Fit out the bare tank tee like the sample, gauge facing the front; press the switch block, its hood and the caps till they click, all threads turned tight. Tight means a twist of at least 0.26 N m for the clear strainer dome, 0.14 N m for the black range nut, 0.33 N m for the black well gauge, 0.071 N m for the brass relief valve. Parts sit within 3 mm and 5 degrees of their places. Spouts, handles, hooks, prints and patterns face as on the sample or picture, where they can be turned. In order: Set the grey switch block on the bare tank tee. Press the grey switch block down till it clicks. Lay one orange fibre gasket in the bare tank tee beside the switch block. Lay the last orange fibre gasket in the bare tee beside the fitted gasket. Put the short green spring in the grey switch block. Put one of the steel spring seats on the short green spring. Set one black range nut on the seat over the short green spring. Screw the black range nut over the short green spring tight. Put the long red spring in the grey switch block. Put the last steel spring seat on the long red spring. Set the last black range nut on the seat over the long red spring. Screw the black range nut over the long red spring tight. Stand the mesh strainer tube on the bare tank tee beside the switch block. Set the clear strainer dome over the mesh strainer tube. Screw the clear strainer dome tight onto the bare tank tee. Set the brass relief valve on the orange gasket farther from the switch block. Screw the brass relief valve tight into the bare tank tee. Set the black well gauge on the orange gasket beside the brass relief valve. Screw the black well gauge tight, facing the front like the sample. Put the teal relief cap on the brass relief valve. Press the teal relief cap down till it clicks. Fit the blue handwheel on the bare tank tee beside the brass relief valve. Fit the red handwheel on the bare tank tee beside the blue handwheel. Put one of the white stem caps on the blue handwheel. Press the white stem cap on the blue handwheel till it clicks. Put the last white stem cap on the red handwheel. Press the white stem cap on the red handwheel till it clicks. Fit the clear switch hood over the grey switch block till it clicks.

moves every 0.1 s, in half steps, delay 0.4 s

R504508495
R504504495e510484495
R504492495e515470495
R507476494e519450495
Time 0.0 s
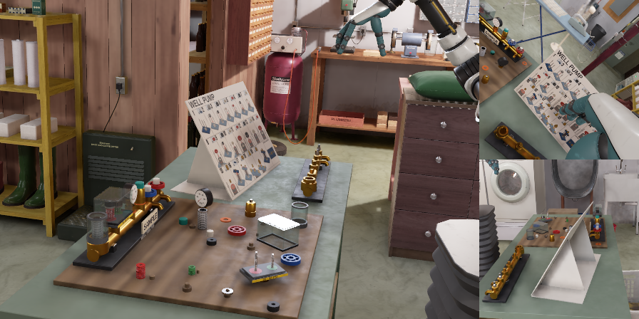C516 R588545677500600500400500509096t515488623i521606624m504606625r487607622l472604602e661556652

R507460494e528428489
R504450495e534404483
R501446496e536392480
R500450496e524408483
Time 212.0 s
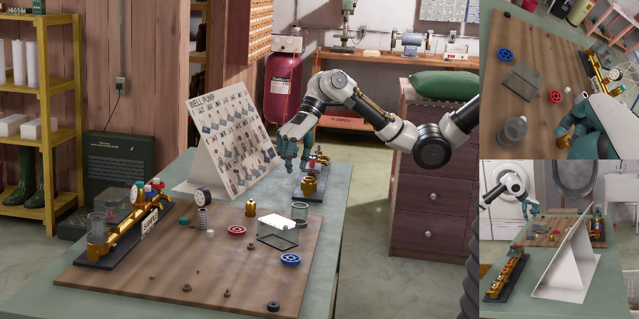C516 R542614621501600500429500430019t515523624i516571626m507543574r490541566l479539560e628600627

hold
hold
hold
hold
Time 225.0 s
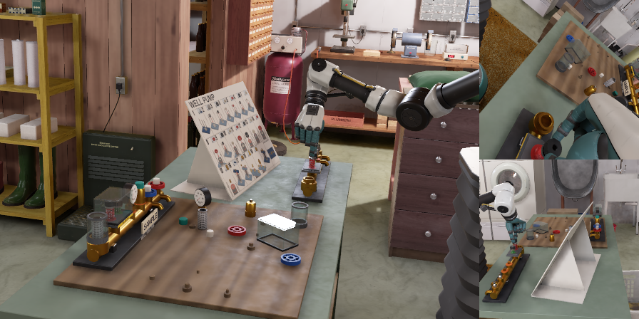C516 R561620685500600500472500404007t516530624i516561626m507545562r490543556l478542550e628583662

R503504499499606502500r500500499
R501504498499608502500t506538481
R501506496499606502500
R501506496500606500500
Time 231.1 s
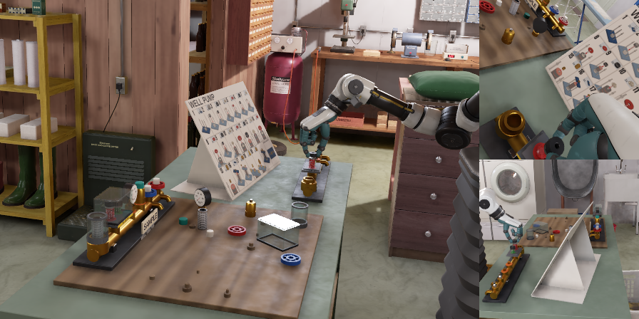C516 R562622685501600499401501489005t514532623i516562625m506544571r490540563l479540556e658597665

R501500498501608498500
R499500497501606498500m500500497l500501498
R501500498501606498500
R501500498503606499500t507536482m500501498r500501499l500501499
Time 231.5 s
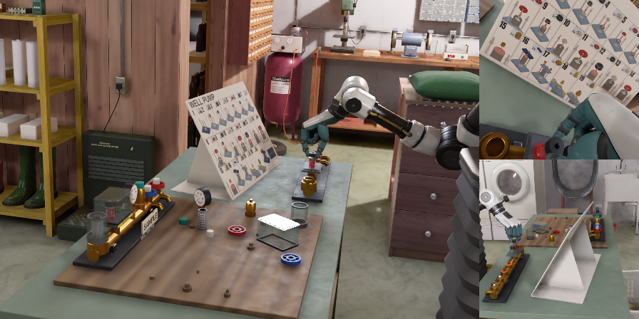C516 R562622685500600499419500558005t514532623i516562625m507544567r490540559l479540554e652607649

R501500498503608499500
R499500497501600498500t506533485i506467483l500501499
R501500498501564498500t506536482i507464480r499501499
hold
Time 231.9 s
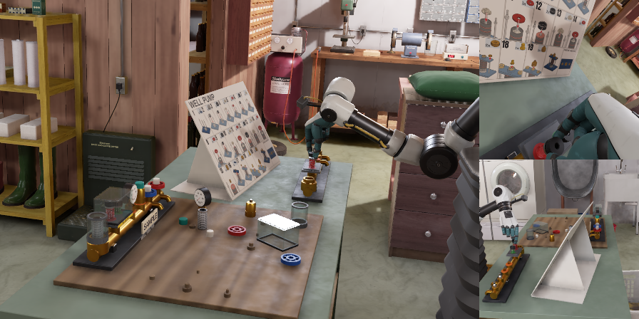C516 R562622685500600499478501598005t514532624i516562625m507544564r490541557l478541552e635608634

R501500498500506500500
Rr500501500
Rt506534484i506466482
Rt506526489i505473488m500500499r500501499
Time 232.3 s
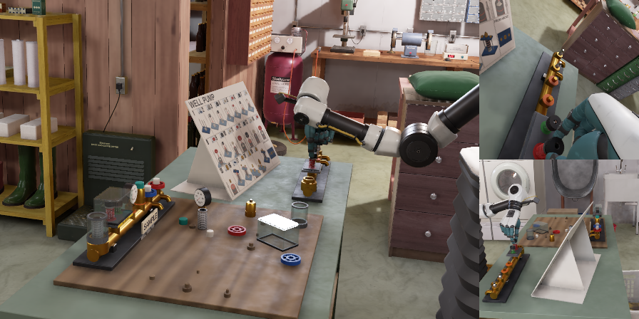C516 R561622685500600499538501592006t514532624i516562625m507545563r490542557l478542551e621600630

Rt503514496i502486495
Rt499500500i501500500m500500501r500499500
R500500500499494502500t499498500i501502500m500500501
R500500500500488500500t499497500i500504500
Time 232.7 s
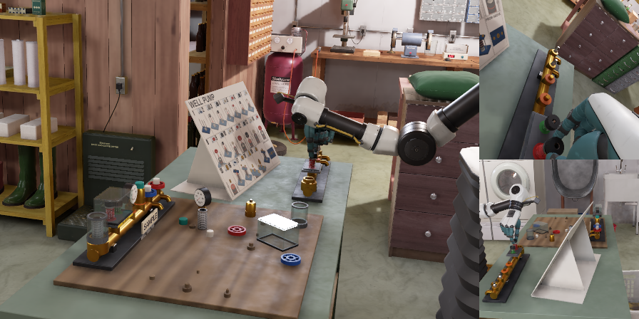C516 R562622685500600500544500590006t514532624i516562625m507545563r490543556l478542551e620599630

R503500499500462500500t500494500i500505500m500499503r500499502l500499501
R503500499500424500500t501494500i499504500m500498506r500499504l501497503
R503500497500396500500t501497500m500498507l501498506
R503500497502386501500m500499507r500499506l501498505
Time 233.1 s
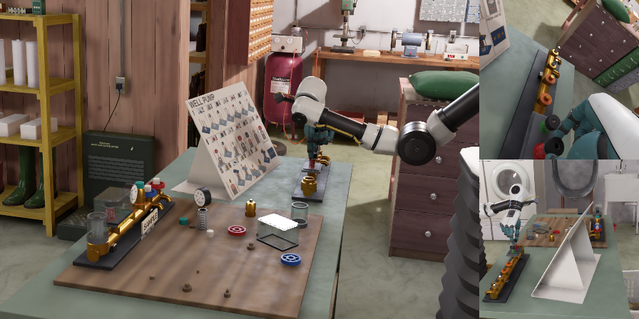C516 R561622685500600499542501591009t514530624i516564625m507545563r490542556l478542551e621599630

R503500499501384503500l500500502
R501502498499384502500r500499504l500500502
R499502497500384500500m499501502r500500502
R500500496500384500500r500500502
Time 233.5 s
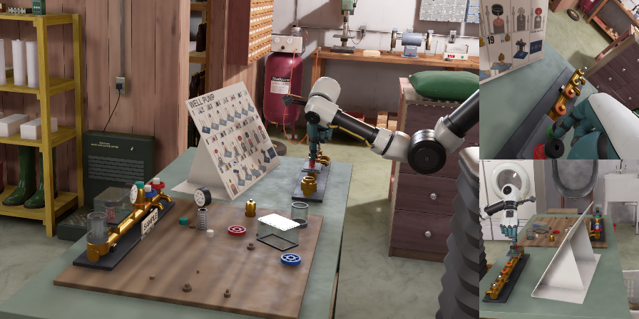C516 R561622685500600499508501600016t515525624i515568625m507544567r490541559l478540553e630606632

R500500496499386502500r500500502l500500502
R501500496497388501500m500500501
R501500498498390499500
R501500498498392499500l501500501
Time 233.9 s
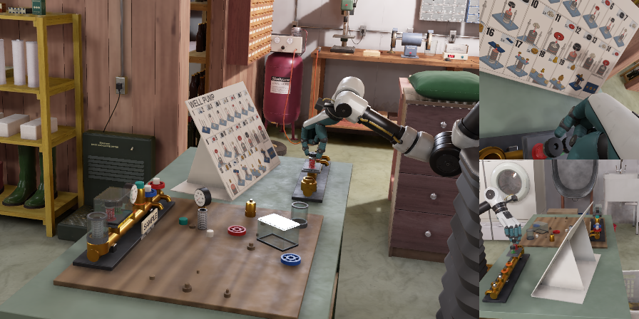C516 R561622685501600500426501568016t515525624i515569625m507543573r490540564l478539557e648608645

R498500499497394501500
R500500500497394501500
R500500500498394499500
R501500498500394500500
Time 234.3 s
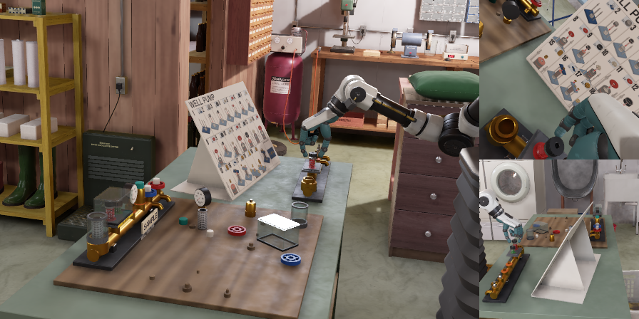C516 R562622685501600501400501496016t515525624i515569625m506543574r490540566l478539559e657598664

R499500497500396500500
R500498496500426500500
R500498494498466499500
R505500498500492500500
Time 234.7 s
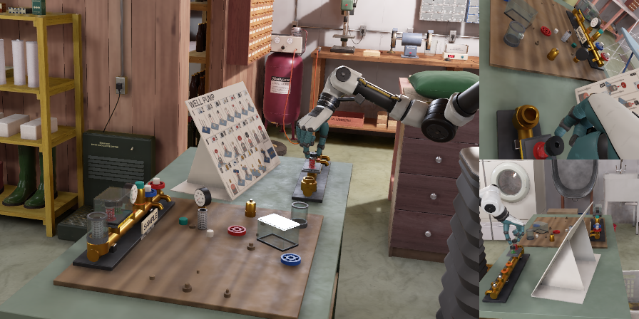C516 R562622685501600501429501430016t515525624i515569625m506543574r490540566l479539560e645590667

hold
hold
hold
Rt500502500i500497500
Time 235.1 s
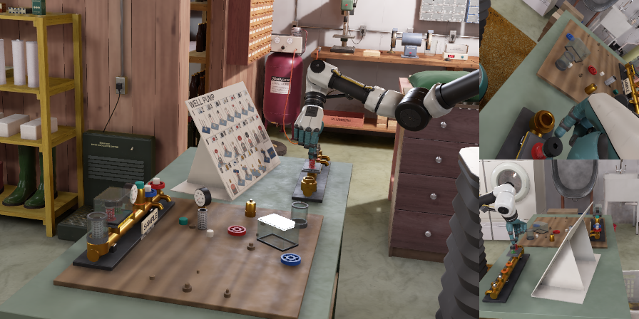C516 R561622685500600500471500404016t515525624i515569625m506543574r490540566l479539560e627583662

R500498496t500504500i500495500
hold
R501500496500508500500t500503500i500495500
R503502499500542500500t500503500i500495500
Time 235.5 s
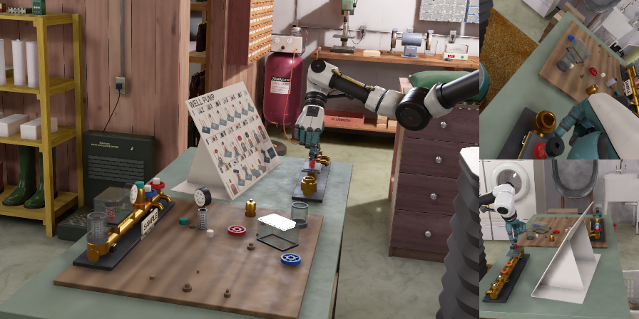C516 R562622685500600500472500404016t515525624i515569625m506543574r490540566l479539560e628583662

R502502501502580501500i500495500
R503500499500600500500t501505499i501493498
R503500497500606500500t502519494i504478491m500500497r500500497l500500498
R501502496500606500500t504532486i507466482
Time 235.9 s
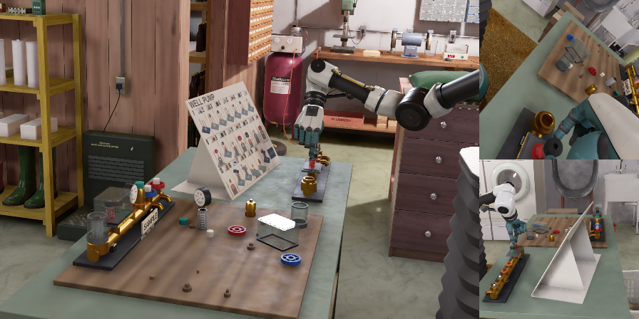C516 R561621685500600500471500404010t515528624i515564626m506543574r490540566l479539560e628583662

R501502496499606502500t505536483i507462479m500500497r500500497l501500497
R501500496501606503500t506536482m500500497r500500497
R501500496501606503500t507536482m500500497r500500497l501500498
R501500498502608501500i507463479m500500497r500500497l500500498
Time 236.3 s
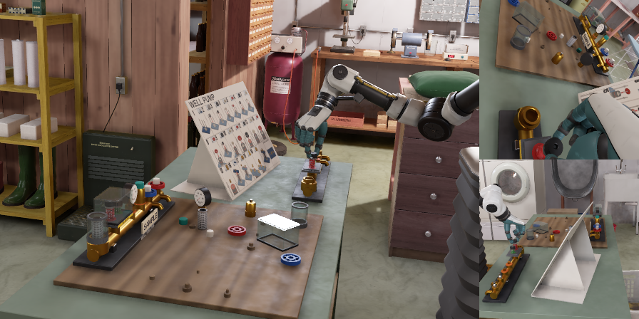C516 R561621685501600500421501439007t515531624i516562626m506544574r490540566l479539559e647591667

R501500498500608500500m500500497r500500497l500500498
R499500497500606500500
R499500497502608501500m500500497r500501497l500501498
R501500496503610499500
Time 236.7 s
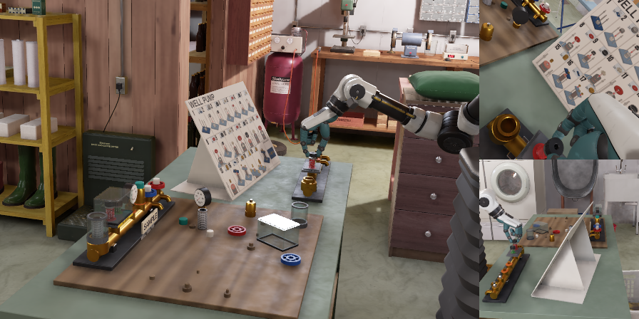C516 R561622685501600500400501498005t513532623i516561625m506544570r490540562l479539557e658599662

R501500496501608498500t508536482m500500497l500501498
R499500497501606498500
R499500497501606498500m500501498r499501499l500501498
R499500497501606498500
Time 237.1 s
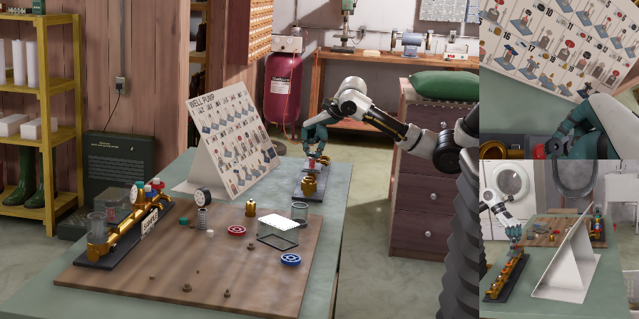C516 R561622685500600499431501572005t513532623i516561625m506544567r490540559l479540554e648609644

R499500497501600498500
R499500497503566499500r500502499
hold
R499500497500506500500
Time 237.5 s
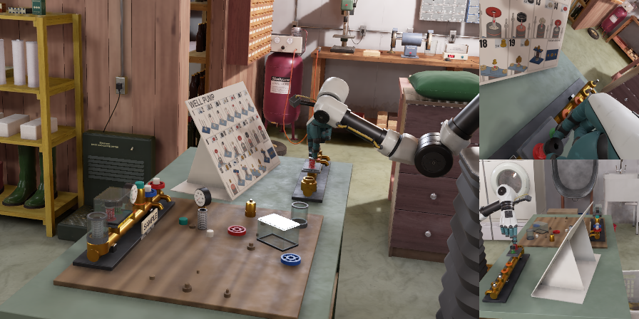C516 R562622685499600499497501600005t514532623i516561625m506544564r490541557l479541552e631606632

hold
hold
Rt504519493i503480492
R499500497500498500500t499500500i500500501
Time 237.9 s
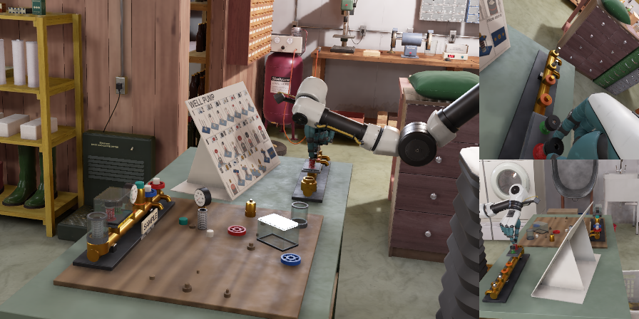C516 R562622685500600500543500590006t513532623i516561625m506545563r490543556l478542551e621599630

R499500497500492500500t500498500i500502500
R499500497500478500500t500496500i500504500
R501500498500444500500t501494500i500505499m500500502r500499502l500499501
R503500499500410500500t502495500i500505499m500500504r500500504l500498505
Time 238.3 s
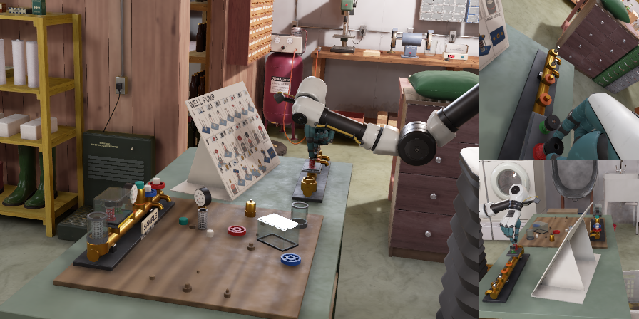C516 R562622685500600500544501590006t514532623i516561625m506545563r490543556l478542551e621599630

R505500498500388500500i500503500m500499504r500499503l500499504
R503500497500384500500t501499501i500501500m500498508r500498506l501498504
R501500496502384501500m500499507l501499504
R499500497501386503500m500499504r500500503l501499504
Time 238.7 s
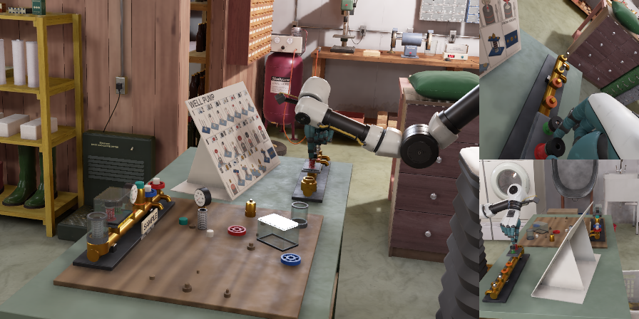C516 R561622685500600499527501596012t513528623i515566625m506545563r490543556l478541551e624602630

R499500497499384502500t500501500m500500502r500500502
R501500498498384499500m500501502r500500502
R501502496498384499500
R501500496497384501500
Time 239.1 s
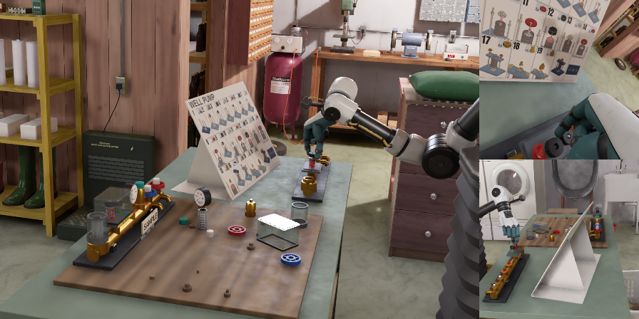C516 R561622685501600500450501587016t515525624i515569625m506543571r490540563l479539556e642609638

R501500498497390501500r500500501l500500501
R500498500497392501500
R498500499497396501500
R498500499497396501500
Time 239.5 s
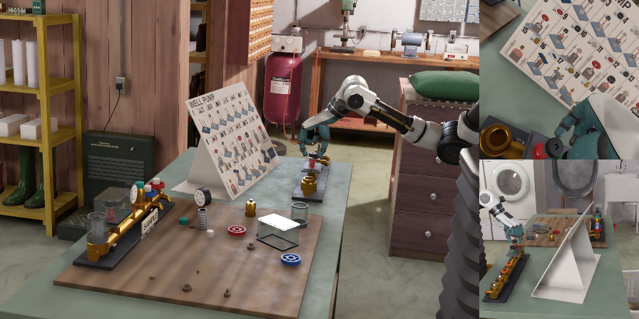C516 R561622685501600500406501533016t515525624i515569625m506543574r490541565l479539559e656602658

R498500499500396500500
R500500500500394500500
R501500496500412500500
R502498494500450500500
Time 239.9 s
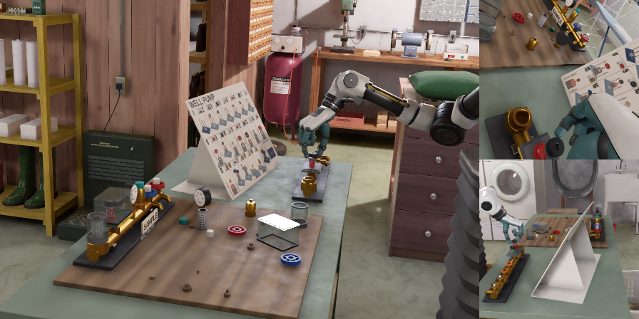C516 R562622685501600501413501450016t515525624i515569625m506544574r490541566l479539560e651593667

hold
hold
R503500499500500500500
hold
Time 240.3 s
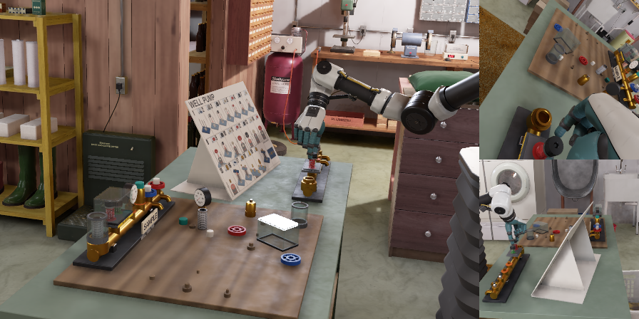C516 R561622685500600500465500406016t515525624i515569625m506544574r490541566l479539560e630584663

hold
Rt500504500i499497500
Rt500505500
Ri500496500
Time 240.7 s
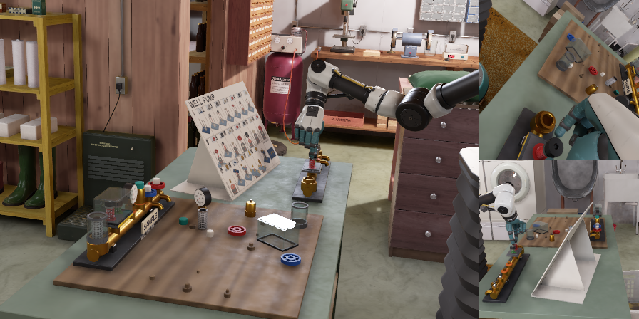C516 R561621685500600500472500404016t515525624i515569625m506544574r490541566l479539560e628583662

R503502497500508500500t500504500i500496500
R503502499502542501500t500499500i500496500
R503502499502580501500i500496500
R503500497500600500500t500501500i500499500
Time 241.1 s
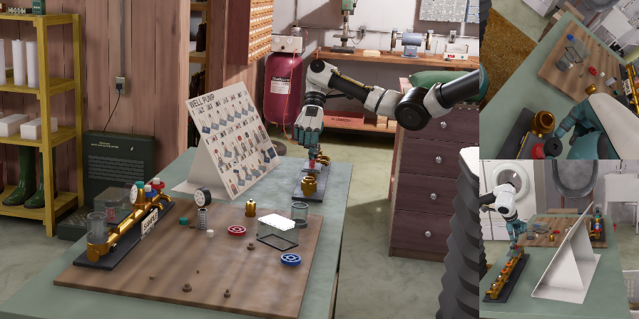C516 R561621685500600500472500404012t515528624i515567625m506544574r490541566l479539560e627583662

R503500497499604502500t502516495i503486495m500500498r500500499l500501498
R501500496499606502500t503531489i505472488m500500497r500500497l501500497
R500502496499606502500t505539481i507463480m500500497l501500497
R500500496499606502500t507537482m500500497r500500497l501501497
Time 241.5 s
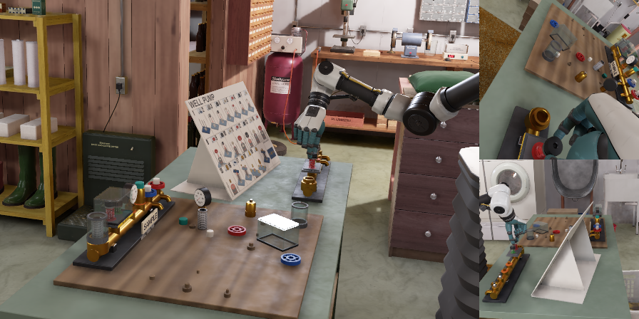C516 R561622685501600501447501415010t515529624i515564626m506544574r490541566l479539560e637587665

R499500497502606501500t510537482m500500497r500500497l501500497
R498500499502606501500t512537482m500500497r500500497l500500498
R500500500500606500500m500500497r500500497l500500498
R500500500500606500500t513538481m500500497r500500497l500500498
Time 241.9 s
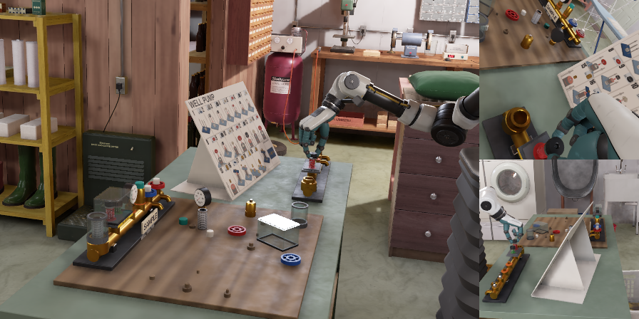C516 R562622685501600500404501471005t511533624i517561625m507544572r490541564l479539557e655595666

R501500498500606500500
R501500498503606499500t513538481m500500497r500501498l500501498
R501500498501606498500
R501500498501606498500
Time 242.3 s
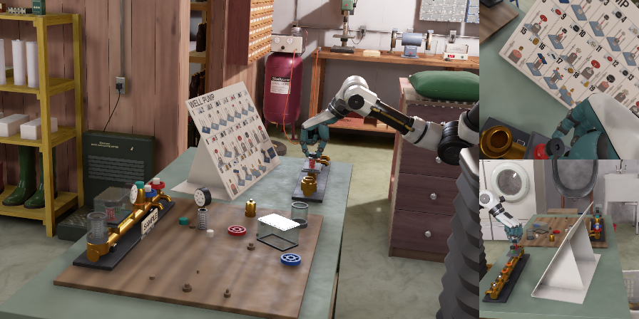C516 R561622685500600499410501543005t510533624i517561625m507544568r490540560l479539554e654605653

R501500498501606498500i506466481m500501498r499501499l500501499
R499500497501604498500
R499500497501598498500
R500500496501566498500t511538480i507466482r500501499l500501500
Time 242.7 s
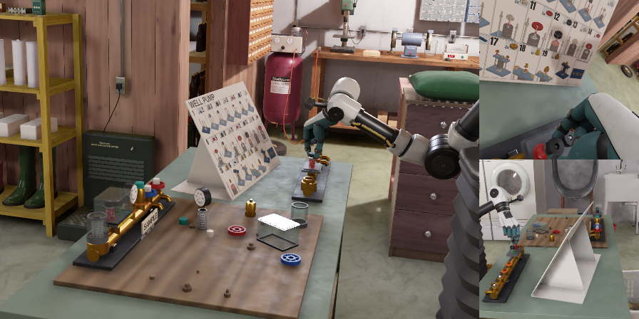C516 R561622685499600499462501592005t512532624i517561625m507544565r491541558l479540552e640609636

hold
hold
hold
R498500499t507537481i508465481
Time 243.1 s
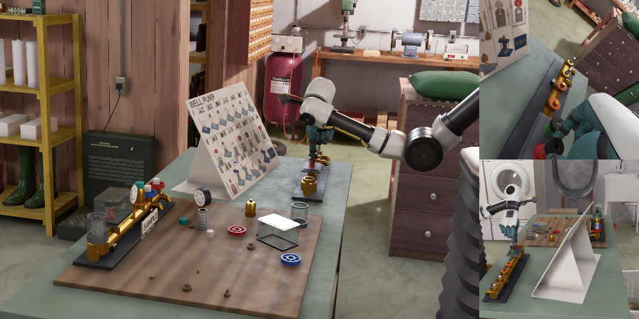C516 R561622685499600500524501597006t513532624i516561625m507545563r490542557l478541551e624602630

R501500498500500500500
hold
Rt504537481
hold
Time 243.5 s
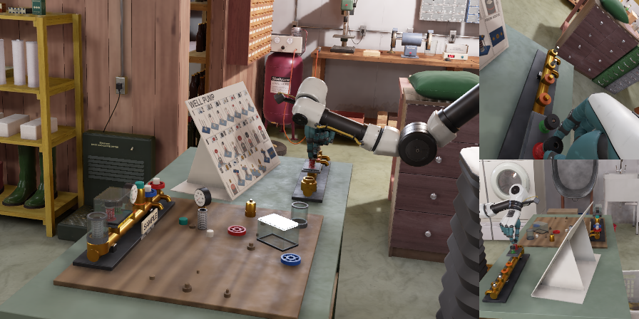C516 R562622684500600500544500590005t518533624i515562625m507545563r490543556l478542551e621599630

R498500499t501523491i504477491
R496500499498498499500t500504499i500496499
R496500500498494499500t501498500i500502500
R498500499498488499500t501496500i500503500
R498502499498468499500t501493500i500505500m500500502r500499501l500499501
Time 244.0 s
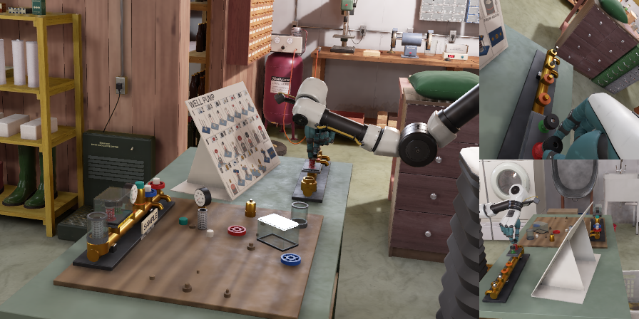C516 R562622684500600501544499590005t519533624i515562625m507545563r490543556l478542551e621600629

R501502498498432499500t498494500i500505500r500499504l500500503
R503502499500400500500t497496500m500498507l500499504
R505500498500386500500t497499500i500500499m500498508r500499507l501498506
R503500497500384500500i500499500m500499507
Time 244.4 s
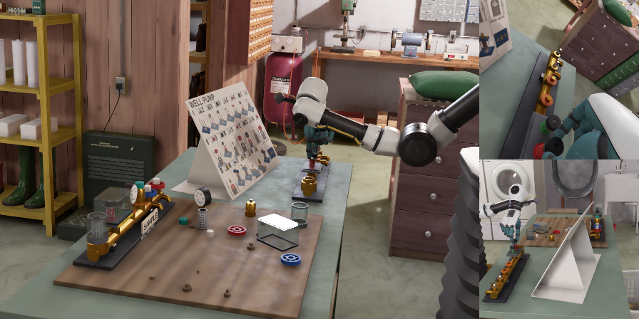C516 R561622685500600500539500592011t519530624i515566625m507545563r490543556l478542551e621600630

R501500498500384500500t499500500m500500505r500499505l500500502
R499502497499386502500r500500502l500500502
R499500497499386502500i500499500
R500500496499388502500r500500501
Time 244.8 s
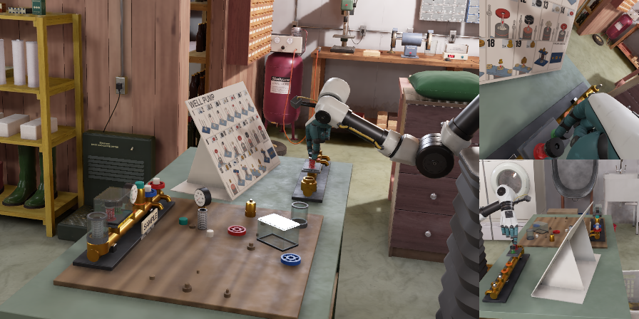C516 R561622685501600499472501596016t516525624i515569625m507543570r490541562l478540557e634607633

R501500496498388499500
R501502496498390499500
R501500498497392501500t499500500
R498500499497394501500
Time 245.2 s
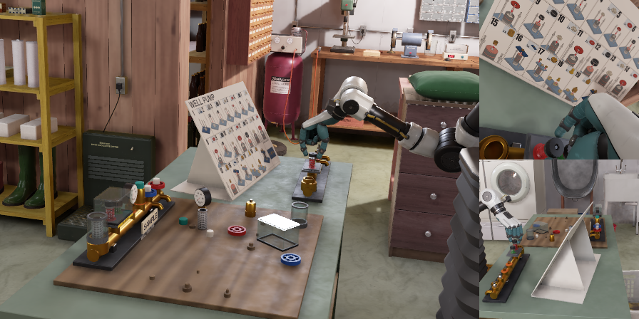C516 R561622685501600501412500548016t516525624i515569625m507543574r490541566l478540559e651607649

R499498502497394501500
R500500500498392499500
R500500500500394500500
R499500497500394500500
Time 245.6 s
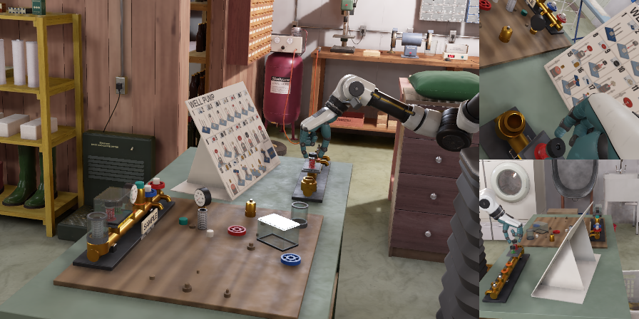C516 R562622684501600501403501474016t515525624i515569625m507543574r490540566l478540559e657597665

R500498496500416500500
R500498494500454500500
hold
R506500500500498500500
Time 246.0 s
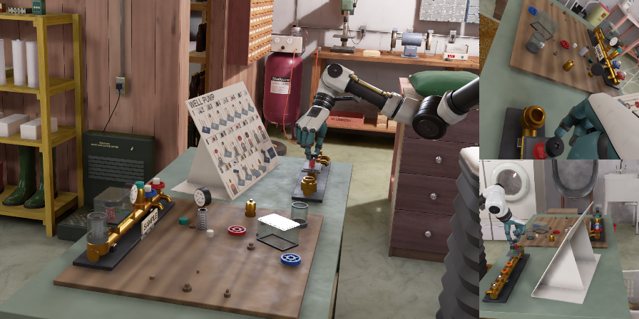C516 R561622685500600501445501416016t515525624i515569625m507543574r490540566l478540559e641589666

R504502500
hold
hold
R500498496t500504500i500495500
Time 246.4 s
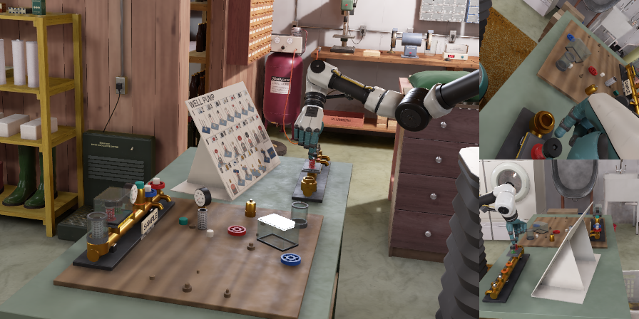C516 R561622685500600500472500404016t515525624i515569625m507543574r490540566l478540559e628583662

hold
R503498499500502500500i500495500
R503500499500508500500t500499500i500494500
R503502499502542501500t500498500
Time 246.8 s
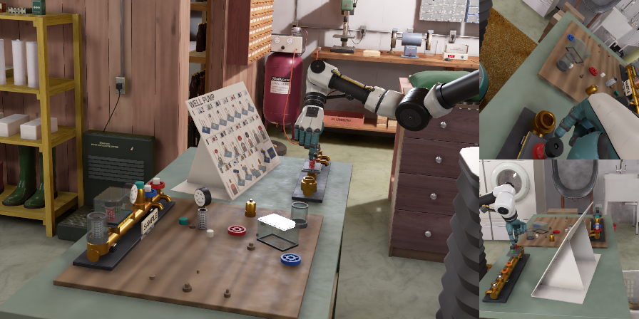C516 R561622685500600500472500404016t515525624i515569625m507543574r490540566l478540559e628583662

R503502499503580499500t501506499i501492498r500500499
R505500498500600500500t502521494i503481492m500500498r500500497l501500498
R503500499499606502500t504533487i506469484m500500497
R501500498499606502500t505536483i508464479m500500497r500500497l501500497
